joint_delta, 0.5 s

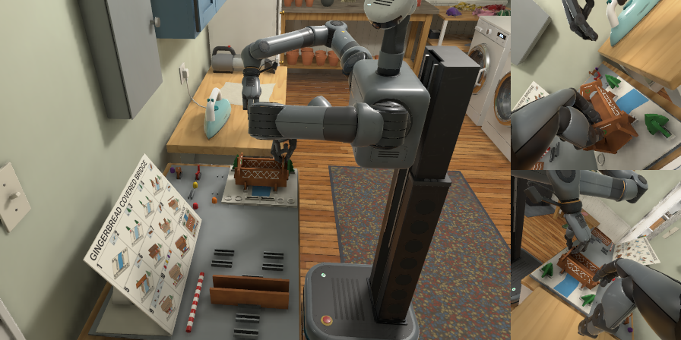R joints 49 96 -43 120 131 -66 -59, 475 -245 1007, 0 0 -100, 0 100 0, 75, tips 17 1 124, 28 92 125, 6 93 125, -13 40 67. L joints 92 22 -99 134 50 -104 130, 356 -72 916, 5 17 -98, -100 2 -5, 2, tips 16 -37 123, 24 -56 125, 6 -56 125, -14 -43 56. Torso joints 641. Base. Camera 347 1065 1638, 8 -82 -56, -100 -9 -1

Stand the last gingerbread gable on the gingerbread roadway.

Rt500500500i500500500m500500500r500500500 L499499497499497501500506t500503500i500497500m500497500r500500500 B500500500
